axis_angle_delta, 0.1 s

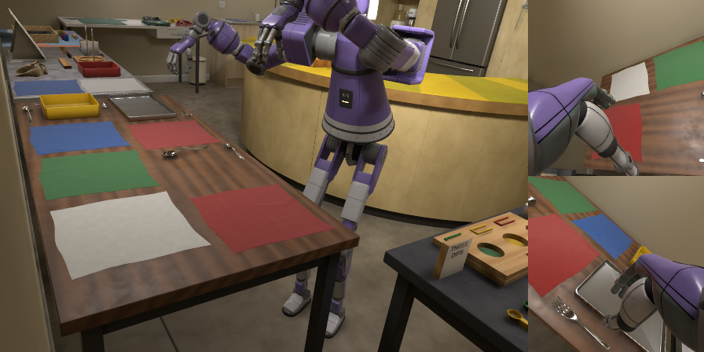R 212 -671 1057, 0 0 -100, 97 -24 -1, 36, tips 15 22 124, 21 73 126, 4 73 125, -12 73 122. L 482 -53 1231, 0 0 -100, -100 0 0, 96, tips 15 12 123, 21 -106 124, 4 -106 125, -13 -107 122. Base. Camera 1465 618 1409, -76 -50 -41, -58 81 8

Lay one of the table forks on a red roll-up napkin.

right position: -0.2 -0.4 -2.9; rotation: -0.07 -0.15 -0.99 3.0; gripper: 3.3; thumb: 0.0 0.1 0.0; index: 0.0 -0.2 0.0; middle: 0.0 -0.3 0.0; ring: 0.0 -0.3 0.0
left position: 0.0 0.0 0.0
